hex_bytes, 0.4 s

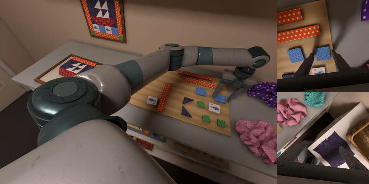R 537 308 -122, 0 100 0, 32 0 -95, 128. L 472 551 423, 0 100 0, 91 0 -41, 69. Base. Head 52 50. Camera 581, 0 77 64, 100 0 0

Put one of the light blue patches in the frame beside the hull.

800800800800800800000800800838800800800767800800800800800
